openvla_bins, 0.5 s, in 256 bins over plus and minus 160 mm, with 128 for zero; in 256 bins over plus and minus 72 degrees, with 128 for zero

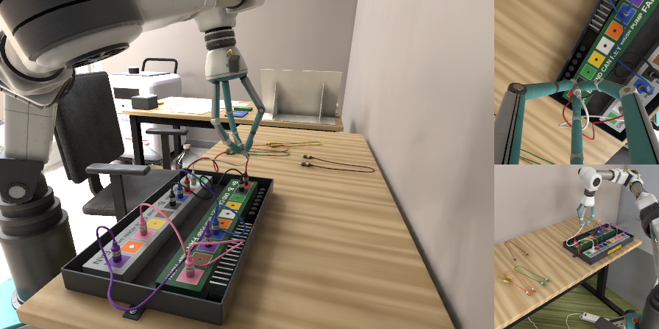R -13 -38 636, 18 93 31, -95 9 29, 8, tips 0 -12 198, 7 5 199, -9 5 199. Base. Camera 346, 2 -93 -36

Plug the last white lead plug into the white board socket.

113 180 95 140 111 171 15 128 128 128 128 128 128 128 128 128 128 128 128
